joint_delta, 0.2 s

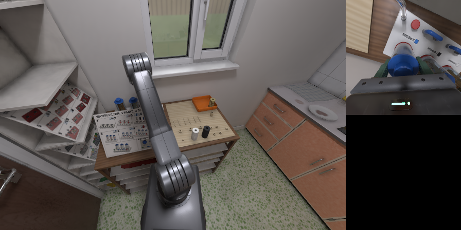R joints -26 61 55 0 64 167, 679 229 138, 0 0 -100, -63 78 0, 71. Torso joints 535. Base. Camera -87 3 777, 69 2 -72, 2 -100 0

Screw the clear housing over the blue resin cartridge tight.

R500502496500503513515 B500500500
